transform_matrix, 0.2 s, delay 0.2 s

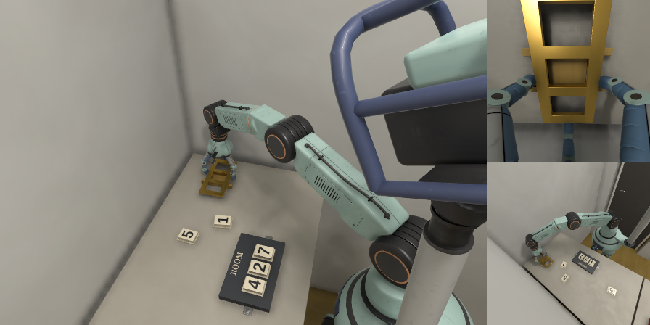R 646 -205 27, 0 0 -100, 98 -20 0, 103, tips 0 -62 147, 50 29 147, -50 28 147. Base. Camera 26 543 920, 42 -61 -67, -83 -56 -2
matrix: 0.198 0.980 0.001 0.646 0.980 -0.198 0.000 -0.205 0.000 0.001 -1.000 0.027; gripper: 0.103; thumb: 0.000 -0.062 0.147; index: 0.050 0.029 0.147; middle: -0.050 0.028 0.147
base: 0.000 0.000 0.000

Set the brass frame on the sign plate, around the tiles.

matrix: 0.198 0.980 0.009 0.644 0.980 -0.198 -0.003 -0.204 -0.001 0.009 -1.000 0.037; gripper: 0.085; thumb: 0.000 -0.049 0.147; index: 0.035 0.017 0.146; middle: -0.035 0.019 0.146
